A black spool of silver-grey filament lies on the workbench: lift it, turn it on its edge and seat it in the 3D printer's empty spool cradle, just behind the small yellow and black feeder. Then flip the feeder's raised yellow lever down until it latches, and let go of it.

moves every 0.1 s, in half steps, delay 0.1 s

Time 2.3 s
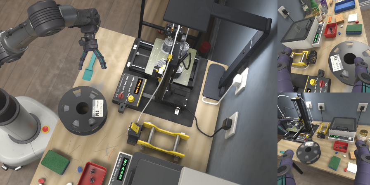C568 R388691303593536506506502400083t500450596i508549597m492549597e293676291 L468729368509546412411543514083t500550596i508451597m492451597e441669375

hold
R500494500 L500494500
R500480500e500482500 L500480500e500482500
R500464500e500464500 L500464500e500464500
R498454501e500456500 L500454500e500454500
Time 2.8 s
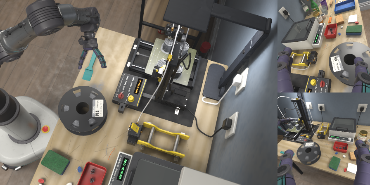C568 R388688303593536506506502400083t500450596i508549597m492549597e293675291 L468725368509546412411543514083t500550596i508451597m492451597e441668374

R500454500e500458500 L500454500e500456500
R500460500e500458500 L500460500e501460502
R500474500e500466500 L500474500e503470503
hold
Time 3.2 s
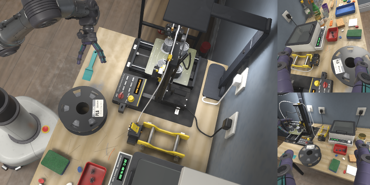C568 R388679303593536506506502400083t500450596i508549597m492549597e294666291 L468717368509546412411543514083t500550596i508451597m492451597e441658374

hold
hold
hold
hold
L500500500
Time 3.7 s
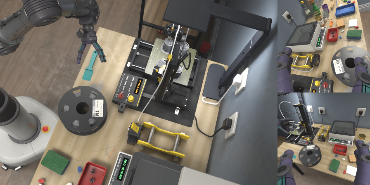C568 R388679303593536506506502400083t500450596i508549597m492549597e293664291 L468716368509546412411543514083t500550596i508451597m492451597e441656375

L502508495500502496500
L506520484501506484500
L512536473502508475500e516518491
L514550463502510466500e525526486
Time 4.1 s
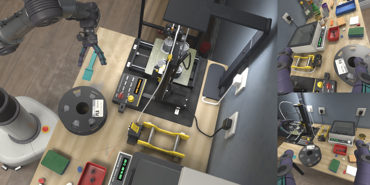C568 R388679303593536506506502400083t500450596i508549597m492549597e293664291 L469719366510546412415550516083t500550596i508451597m492451597e442657375

L511564453506512460500e527532487
L507576448509512454500e527536487
L500584447513512452500e530542488
L492588449518512452500e529546491
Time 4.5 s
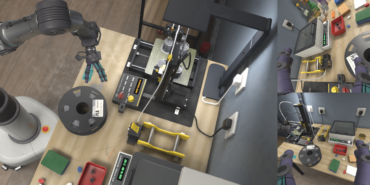C568 R388679303593536506506502400083t500450596i508549597m492549597e293664291 L471734356517546413436572526083t500550596i508451597m492451597e448664372

L482588451522512457500
L473584455524514462500
L465578461525516469500e521544497
L459568468526516475500e517540503
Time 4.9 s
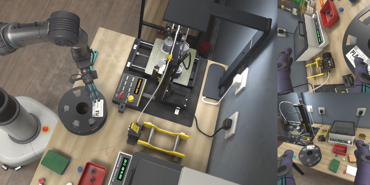C568 R388679303593536506506502400083t500450596i508549597m492549597e293664291 L467752345524553419463582543083t500550596i508451597m492451597e453674370

L458556475524516480500e513534500
L463542482520514486500e510528502
L470530487516512491500e507520506
L481518491509508496500e503514503
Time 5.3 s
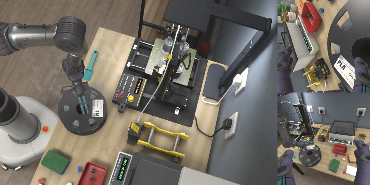C568 R388679303593536506506502400083t500450596i508549597m492549597e293664291 L459764341523562425478578559083t500550596i508451597m492451597e457682370

L489508496504504498500e502506499
hold
hold
L502504499
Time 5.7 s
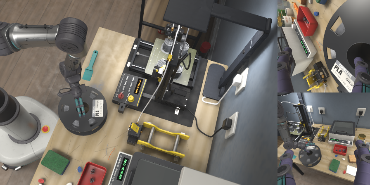C568 R388679303593536506506502400083t500450596i508549597m492549597e293664291 L457766340522564427481577561083t500550596i508451597m492451597e457683371

L502524499
L497544499
L486538502
L476520505
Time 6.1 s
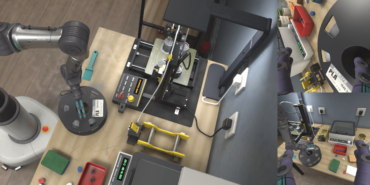C568 R388679303593536506506502400083t500450596i508549597m492549597e293664291 L457772340522564427481577561083t500550596i508451597m492451597e458689372

L467508509
L463502510
L460500510
L463496510498500501500t500503499
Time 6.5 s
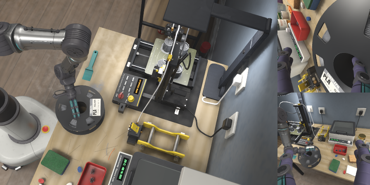C568 R388679303593536506506502400083t500450596i508549597m492549597e293664291 L450773341523564427482577561083t500548597i508451597m492451597e459693373

L473480513489500496500t500504498
L483462515477500493500
L483456525470500492500
L476462538468500493500
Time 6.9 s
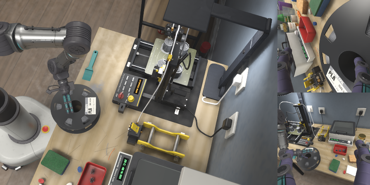C568 R388679303593536506506502400083t500450596i508549597m492549597e293664291 L445768344524555420484584552083t500550596i508451597m492451597e459695376

L461478558466500494500
L447492575466500494500t500499501
L441498582468498493500
L445502581470498492500e418538652
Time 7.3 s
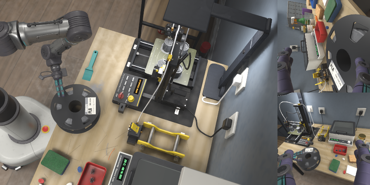C568 R388679303593536506506502400083t500450596i508549597m492549597e293664291 L436764357527532409488595530083t500551596i508451597m492451597e457703393

L454518567472500493500e404536630
L463540548476500496500e408548591
L478566528483500497500e416564556
L489584514488500499500
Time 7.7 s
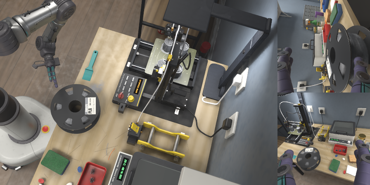C568 R388679303593536506506502400083t500450596i508549597m492549597e293664291 L427769370529514405493599512083t500550596i508451597m492451597e439712420

L496594506491500500500
L499588503493500499500
L501556502495500498500
L501520502
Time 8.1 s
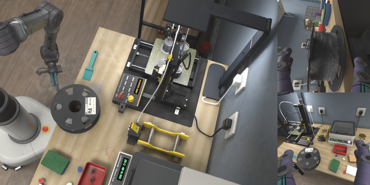C568 R388679303593536506506502400083t500450596i508549597m492549597e293664291 L426789371529506404494600505083t500550596i508451597m492451597e423732421

hold
hold
L500500500
L501500497t500498500i500502500m500502500
L508500490t500495500i500505500m500505500
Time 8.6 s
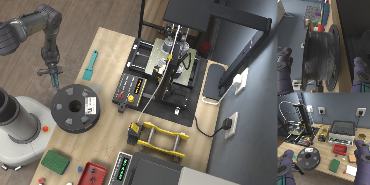C568 R388679303593536506506502400083t500450596i508549597m492549597e293664291 L426789371529506404494600505083t500550596i508451597m492451597e423732421

L517498479i500505500m500505500
L521498473t500496500i500505500m500505500
L522500470t500496500i500504500m500504500
L522500470501500502500i500504500m500504500
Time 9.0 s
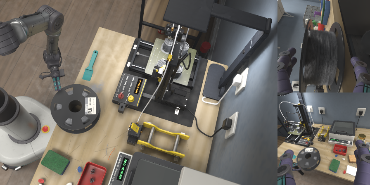C568 R388679303593536506506502400083t500450596i508549597m492549597e293664291 L429789367529506404494600505077t500545596i508457597m492457597e425732420

L521500473t500497500i500504500m500504500
L512500483t500497500i500504500m500504500
Li500504500m500504500
L500498500t500497500i500504500m500504500
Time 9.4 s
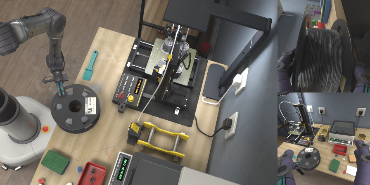C568 R388679303593536506506502400083t500450596i508549597m492549597e293664291 L433789362529507404494600505067t500540596i508462597m492462597e427733418

Lt500502500i500504500m500499500
Lt500501500i500501500m500501500
Lt500487501i500509501m500510501
Lt500472499i500518500m500521500
Lt500464494i500526497m500527497
Lt500468495i500526497m500527497
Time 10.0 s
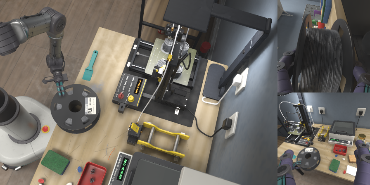C568 R388679303593536506506502400083t500450596i508549597m492549597e293664291 L433789362529507404494600505063t500537597i508464597m492463597e427733418

Lt500468494i500528496m500529496
L500494500
L502470499501498502500
L501444497500496504500
L502430495498496505500
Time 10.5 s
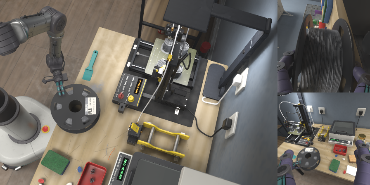C568 R388679303593536506506502400083t500450596i508549597m492549597e293664291 L433787362529507405493600505062t500537596i508465597m492464597e428731419

L506428493495494504500i500524496m500524496
L513426490492492506500i500522497m500521497
L521426484489490510500e533454491
L534430473486484513500t500463495i500521497m500518497e533460485
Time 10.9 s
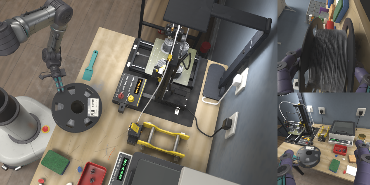C568 R388679303593536506506502400083t500450596i508549597m492549597e293664291 L434772361533507406487599503062t500542595i508468597m492469598e436719420

L545434468483480516500e538464473
L552438465482480517500e549464458
L554444464483480516500e563464431
L544456466485482516500e534476460
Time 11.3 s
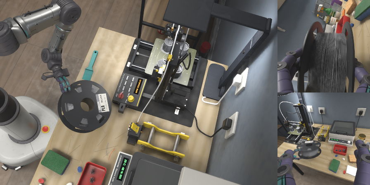C568 R388679303593536506506502400083t500450596i508549597m492549597e293664291 L444758354544504410473596491062t500541595i508467597m492468597e445709414

L533466476488486512500e490488516
L531468486490488507500e474492539
L528468485492490506500e478494528
L530468479490490507500e481498522
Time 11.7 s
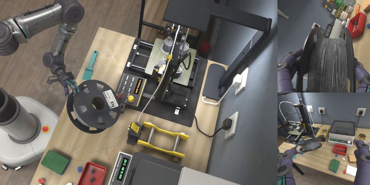C568 R388679304593536506506502400083t500450596i508549597m492549597e293664291 L452751349554503416464591480062t500541595i508467598m492468597e447705412

L540458473488484512500e478502523
L552448465484478518500e483506516
L558446462481476522500
L555450466481476522500i500512498m500526497
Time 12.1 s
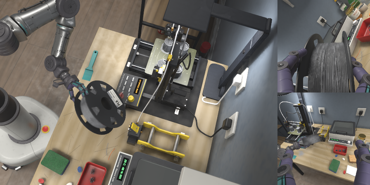C568 R388679303593536506506502400083t500450596i508549597m492549597e293664291 L462742342565504424455583466039t500527596i508483596m492471597e443705417

L551462472483476525500t500476487i500520492m500528490
L546470476485476525500t500483491i500520492m500523491
L531482486490484516500t500508506i500496503m500495503
Lt500510509i500493505m500491506
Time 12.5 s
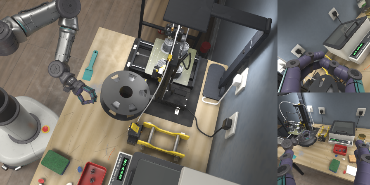C568 R388679303593536506506502400083t500450596i508549597m492549597e293664291 L473734337576507435449569449000t500498587i508499591m492498591e446706414

Lt500508508i500496505m500494505
L500500500i500501502m500501502
Lt500497501i500504500m500504500
Lt500495500i500505500m500505500
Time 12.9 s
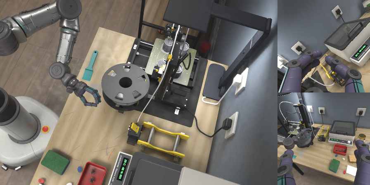C568 R388679303593536506506502400083t500450596i508549597m492549597e293664291 L473734336576508436449568447005t500507596i508493597m492491597e446706413

Lt500495500i500505500m500505500
L496506506501500497500t500506500i500495500m500497500
L494518516506498493500t500511500i500490500m500492500
L492526521509496491500t500514500i500487500m500488500
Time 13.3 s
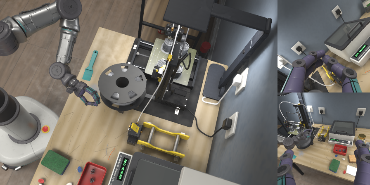C568 R388679303593536506506502400083t500450596i508549597m492549597e293664291 L473735337577507436450569448000t500506596i508495597m492494597e446706414

L491530524509496491500t500513500i500486500m500487500
L491530524508498490500t500512500i500487500m500487500
L491530524508498490500t500512500i500487500m500487500
L490530522508496490500t500512500i500488500m500488500
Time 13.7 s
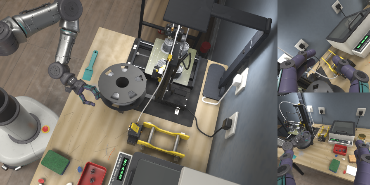C568 R388679303593536506506502400083t500450596i508549597m492549597e293664291 L472740342578506438456575451027t500520596i508481597m492481597e446706413

L491530524509496491500t500512500i500488500m500488500
L491530524511496490500t500512500i500488500m500488500
L491532524510496489500t500512500i500487500m500487500
L490532522508498490500t500512500i500487500m500487500
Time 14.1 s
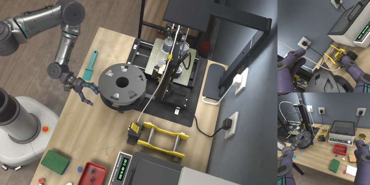C568 R388679303593536506506502400083t500450596i508549597m492549597e293664291 L469748347581504441464582456058t500535596i508466597m492466597e451706406

L491530524509498491500t500511500i500488500m500488500
L491528524511496490500t500509499i500491499m500491499
L491528524510496489500
L492530521508496490500t500503500m500498500
